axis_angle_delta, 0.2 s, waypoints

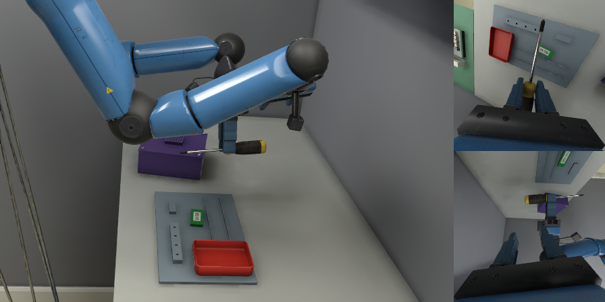R 569 -226 342, 22 76 -61, -97 14 -18, 48. L 525 -116 189, -4 -32 -95, 14 93 -33, 26. Base. Camera -41 -1267 735, 41 82 -40, 91 -40 11

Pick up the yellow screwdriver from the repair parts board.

right position: 0.2 1.2 -0.8
left position: 1.8 2.4 0.9; rotation: -0.25 -0.37 -0.90 25.9; gripper: 0.0
base: 0.0 0.0 0.0
